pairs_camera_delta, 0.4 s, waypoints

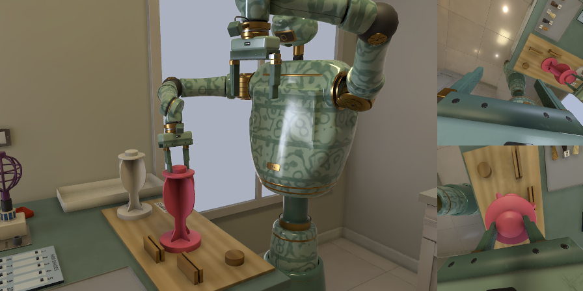R -140 75 1223, 10 99 6, -84 11 -54, 54. L 81 -124 818, -1 98 20, -66 -15 73, 110. Base. Camera 628, 0 -98 -21

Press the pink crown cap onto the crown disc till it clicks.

R: position x=+0 y=+7 z=+2 rotation rx=+0.6 ry=+0.0 rz=-0.1 grip=-10 | L: position x=+1 y=+0 z=+0
